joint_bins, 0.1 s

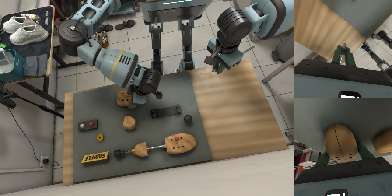R joints 136 29 -118 103 -92 97 162, 500 -247 27, -2 -53 -85, 100 -3 0, 79. L joints 146 33 -97 111 -75 90 -165, 465 122 182, 9 4 -99, -88 -47 -10, 15. Torso joints 333. Base. Camera 793 -101 787, -35 -8 -93, 4 99 -10

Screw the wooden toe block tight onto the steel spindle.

128 128 128 128 128 128 128 156 128 128 128 128 128 128 128 0 128 128 128 128
